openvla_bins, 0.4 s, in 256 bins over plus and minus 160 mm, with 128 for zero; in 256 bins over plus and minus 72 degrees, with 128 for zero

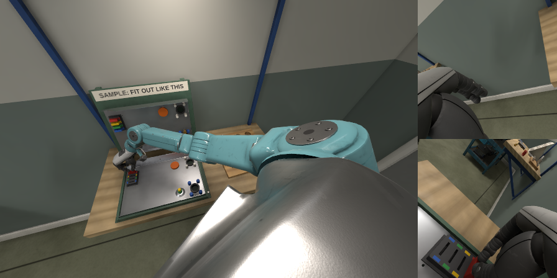R -368 143 651, -2 70 72, -97 17 -20, 0, tips 16 38 123, 16 56 125, 6 43 74. L -447 334 205, 0 69 72, 76 46 -45, 96, tips 15 12 123, 21 -106 124, 4 -106 125. Base. Head -50 46. Camera 634, 0 -70 -72

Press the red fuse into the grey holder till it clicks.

134 109 111 128 128 128 105 129 113 127 128 146 127 128 128 128 128 128 128 128 128 128 255 128 128 128 128 128 128 128 128 128 128 128 128 128 128
